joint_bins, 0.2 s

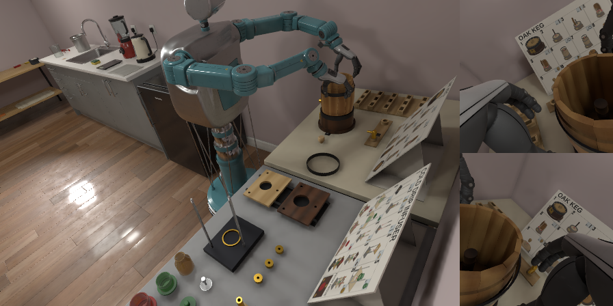R joints 87 -2 -87 61 53 -60 66, 602 105 980, -3 20 -98, 99 16 0, 64, tips 15 7 124, 24 86 126, 6 86 125. L joints 85 59 -85 92 71 -49 41, 589 300 983, 0 -21 -98, -100 2 0, 64, tips 15 -7 124, 24 -87 125, 6 -86 125. Torso joints 326. Base. Camera 899 -987 1575, -54 60 -60, 82 53 -21

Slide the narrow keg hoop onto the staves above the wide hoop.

127 138 129 137 129 129 125 170 128 128 128 128 128 128 128 128 128 138 128 130 130 134 118 127 170 128 128 128 128 128 128 128 128 128 128 128 128 128
